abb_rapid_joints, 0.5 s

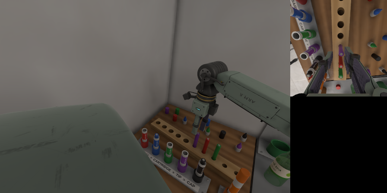R joints 6 105 -79 96 -74 98 -14, 588 357 949, 0 1 -100, 96 29 0, 30. Torso joints 612. Base. Camera 198 79 1364, 39 76 -52, 89 -46 0
MoveAbsJ [5.8,105.4,-79.5,96.3,-73.5,98.1,-13.6], vmax, fine, tool0;
g_MoveTo 30.3;
Set_torso [611.8];
Set_base [0.0,0.0,0.0];

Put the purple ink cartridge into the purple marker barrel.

MoveAbsJ [6.3,105.0,-80.1,95.9,-74.4,97.8,-14.7], vmax, fine, tool0;
Set_base [0.0,-0.1,0.0];
